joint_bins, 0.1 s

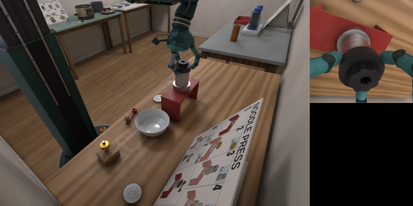R joints -17 46 39 -21 -100 -53, 581 137 218, 9 22 -97, 35 90 24, 63, tips 0 -40 152, 35 20 152, -33 19 152. Torso joints 839. Base. Camera 725 -457 526, -33 70 -64, 92 39 -5

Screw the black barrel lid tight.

129 130 125 145 120 171 83 128 128 128 128 128 128 128 128 128 128 128 128 128
